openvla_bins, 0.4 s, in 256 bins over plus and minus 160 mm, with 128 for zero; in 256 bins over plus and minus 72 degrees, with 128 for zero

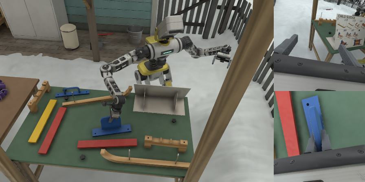R -191 206 1515, -39 71 59, -18 -69 71, 12. L 693 -219 1765, -47 73 -50, -88 -32 35, 110. Base. Camera 1318, 2 -72 -69

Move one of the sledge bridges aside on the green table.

128 130 130 128 128 128 60 128 128 128 128 128 128 255 128 128 128
